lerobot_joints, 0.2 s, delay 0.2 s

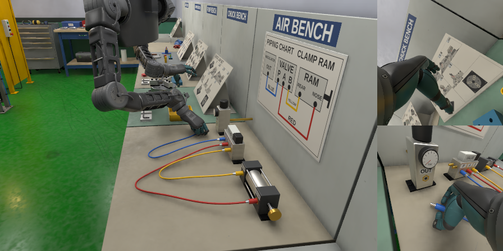R joints 15 29 -78 103 -21 -70 116, 355 -22 846, 13 32 -94, 92 -39 0, 16, tips 17 25 106, 17 69 107, 6 43 74, -10 40 66. L joints -53 24 -41 132 84 92 -102, 171 260 1023, 25 65 -71, -75 -34 -57, 96, tips 15 12 123, 21 -106 124, 4 -106 125, -13 -107 122. Torso joints 536. Base. Camera 710 -1111 1445, -32 84 -44, 93 36 1
{"right_j1.pos": 15.5, "right_j2.pos": 29.1, "right_j3.pos": -78.1, "right_j4.pos": 103.1, "right_j5.pos": -20.8, "right_j6.pos": -69.6, "right_j7.pos": 116.1, "right_grip.pos": 16, "right_thumb_x.pos": 17.2, "right_thumb_y.pos": 25.5, "right_thumb_z.pos": 105.9, "right_index_x.pos": 17.1, "right_index_y.pos": 68.5, "right_index_z.pos": 107.4, "right_middle_x.pos": 6.3, "right_middle_y.pos": 43.5, "right_middle_z.pos": 74.3, "right_ring_x.pos": -9.8, "right_ring_y.pos": 39.9, "right_ring_z.pos": 65.8, "left_j1.pos": -53.2, "left_j2.pos": 23.8, "left_j3.pos": -40.6, "left_j4.pos": 132.1, "left_j5.pos": 83.7, "left_j6.pos": 91.9, "left_j7.pos": -102.4, "left_grip.pos": 100, "left_thumb_x.pos": 15.0, "left_thumb_y.pos": 12.0, "left_thumb_z.pos": 123.1, "left_index_x.pos": 21.1, "left_index_y.pos": -105.6, "left_index_z.pos": 124.2, "left_middle_x.pos": 4.0, "left_middle_y.pos": -106.2, "left_middle_z.pos": 125.3, "left_ring_x.pos": -12.6, "left_ring_y.pos": -106.9, "left_ring_z.pos": 121.5, "t1.pos": 535.6, "forward.pos": 0.0, "left.pos": 0.0, "turn_left.pos": 0.0}

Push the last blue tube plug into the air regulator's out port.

{"right_j1.pos": 15.5, "right_j2.pos": 29.2, "right_j3.pos": -78.1, "right_j4.pos": 103.3, "right_j5.pos": -20.8, "right_j6.pos": -69.6, "right_j7.pos": 115.8, "right_grip.pos": 10, "right_thumb_x.pos": 17.2, "right_thumb_y.pos": 29.5, "right_thumb_z.pos": 105.9, "right_index_x.pos": 17.1, "right_index_y.pos": 63.6, "right_index_z.pos": 107.4, "right_middle_x.pos": 6.3, "right_middle_y.pos": 43.7, "right_middle_z.pos": 74.2, "right_ring_x.pos": -9.8, "right_ring_y.pos": 40.3, "right_ring_z.pos": 65.6, "left_j1.pos": -53.2, "left_j2.pos": 23.8, "left_j3.pos": -40.6, "left_j4.pos": 132.1, "left_j5.pos": 83.7, "left_j6.pos": 91.9, "left_j7.pos": -102.4, "left_grip.pos": 100, "left_thumb_x.pos": 15.0, "left_thumb_y.pos": 11.9, "left_thumb_z.pos": 123.1, "left_index_x.pos": 21.1, "left_index_y.pos": -105.6, "left_index_z.pos": 124.2, "left_middle_x.pos": 3.9, "left_middle_y.pos": -106.2, "left_middle_z.pos": 125.3, "left_ring_x.pos": -12.6, "left_ring_y.pos": -106.9, "left_ring_z.pos": 121.5, "t1.pos": 535.5, "forward.pos": 0.0, "left.pos": 0.0, "turn_left.pos": 0.0}
